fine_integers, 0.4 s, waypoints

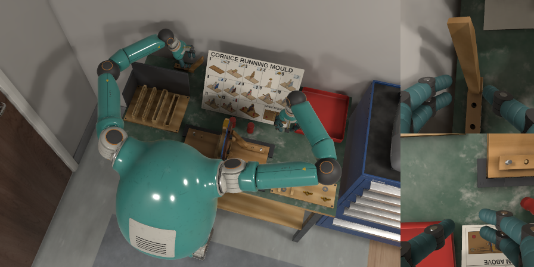R 397 -393 152, 0 0 -100, -2 100 0, 28, tips 0 -23 145, 12 22 147, -12 22 147. L 674 123 88, 23 -34 -91, -97 -2 -24, 35, tips 0 27 146, 12 -26 147, -12 -26 147. Base. Camera -443 -307 1718, 41 15 -90, 28 -96 -3
39685,-39287,15217,-258,31391,13,2790,0,-2310,14499,1152,2171,14653,-1151,2209,14665,67365,12286,8767,20949,-21486,6362,3546,0,2695,14578,1152,-2558,14698,-1151,-2564,14701,0,0,0

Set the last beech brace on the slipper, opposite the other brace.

39679,-39281,15215,-260,31392,16,2807,0,-2319,14496,1151,2219,14651,-1151,2218,14660,67597,11105,5578,20839,-21567,6354,2369,0,1837,14397,1152,-1884,14512,-1152,-1875,14517,4,-2,0
